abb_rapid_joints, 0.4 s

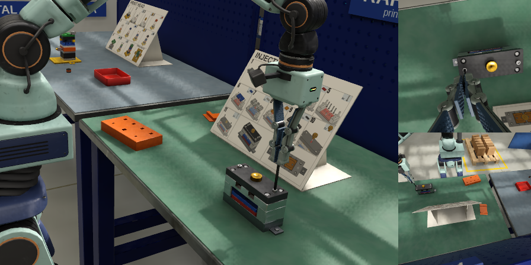R joints 5 48 -56 88 42 67 103, 447 -353 177, 1 1 -100, -13 99 1, 4. Torso joints 432. Base. Camera -150 -927 548, 52 76 -39, 84 -54 8
MoveAbsJ [5.3,47.6,-55.6,88.2,42.5,67.1,102.9], vmax, fine, tool0;
g_MoveTo 4.0;
Set_torso [431.9];
Set_base [0.0,0.0,0.0];

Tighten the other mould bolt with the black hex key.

MoveAbsJ [6.2,45.0,-54.4,86.5,39.0,68.9,94.3], vmax, fine, tool0;
g_MoveTo 0.4;
Set_base [0.1,0.0,0.0];
